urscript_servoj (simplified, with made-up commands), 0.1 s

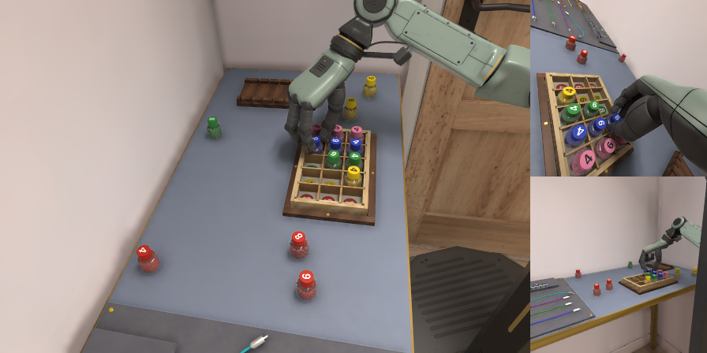R joints -50 -1 114 36 -88 -51, 242 401 56, -6 7 -100, -30 95 9, 19, tips 19 37 149, 31 75 150, 8 75 150, -14 52 68. Torso joints 634. Base. Camera -350 592 574, 70 -9 -71, -21 -97 -8
servoj([-0.8682, -0.0236, 1.9816, 0.6210, -1.5442, -0.8826])
rq_move(213)
set_thumb([0.019, 0.037, 0.149])
set_index([0.031, 0.075, 0.150])
set_middle([0.008, 0.075, 0.150])
set_ring([-0.014, 0.052, 0.068])
set_torso([0.634])
set_base([0.000, 0.000, 0.0000])

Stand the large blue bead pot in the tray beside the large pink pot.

rq_move(195)
set_thumb([0.019, 0.033, 0.149])
set_index([0.031, 0.079, 0.150])
set_middle([0.008, 0.078, 0.150])
set_ring([-0.014, 0.051, 0.074])
